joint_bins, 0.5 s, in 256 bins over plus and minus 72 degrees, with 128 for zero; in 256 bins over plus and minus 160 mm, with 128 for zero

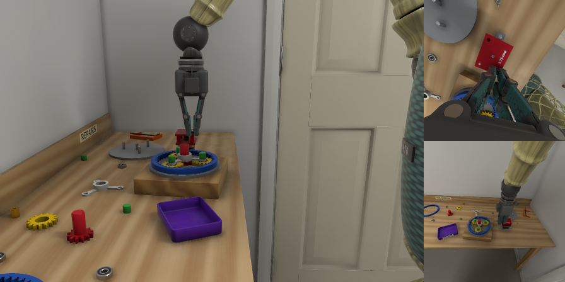R joints 154 8 3 118 -11 -37 80, 642 -236 93, -1 4 -100, -95 -30 0, 6. Torso joints 495. Camera 392 642 295, 21 -94 -25, -98 -22 0

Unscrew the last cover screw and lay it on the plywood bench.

125 151 144 128 85 113 50 0 129
